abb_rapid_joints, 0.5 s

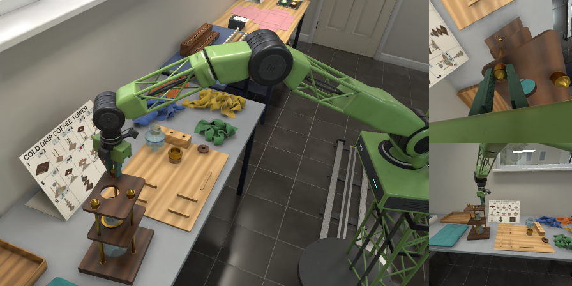R joints -15 61 56 0 63 -50, 1082 272 320, 0 0 -100, -91 43 0, 22. Torso joints 816. Base. Camera 799 1137 1189, -2 -78 -63, -99 -6 10
MoveAbsJ [-14.9,61.0,56.1,0.1,62.8,-50.0], vmax, fine, tool0;
g_MoveTo 22.3;
Set_torso [815.6];
Set_base [0.0,0.0,0.0];

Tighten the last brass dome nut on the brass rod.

MoveAbsJ [-14.9,60.9,56.1,0.0,62.8,-3.5], vmax, fine, tool0;
g_MoveTo 0.4;
